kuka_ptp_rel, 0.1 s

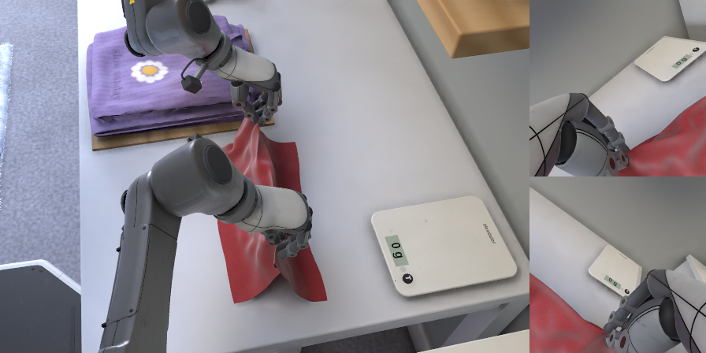R joints 57 49 -70 119 29 -83 86, 670 -132 135, 2 0 -100, 100 -4 2, 0, tips 18 45 133, 25 57 136, 4 54 135, -11 52 132. L joints 93 51 -116 117 33 -55 112, 680 119 136, 1 0 -100, -100 5 -1, 0, tips 19 -49 132, 24 -60 135, 7 -56 134, -11 -54 131. Torso joints 696. Base. Camera 559 -537 868, 12 58 -81, 98 -19 2

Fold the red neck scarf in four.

R: PTP_REL {A1 0.40, A2 0.50, A3 0.61, A4 0.78, A5 0.62, A6 -0.19, A7 -0.30}
L: PTP_REL {A1 1.01, A2 0.45, A3 0.23, A4 0.99, A5 1.23, A6 -0.81, A7 0.02}
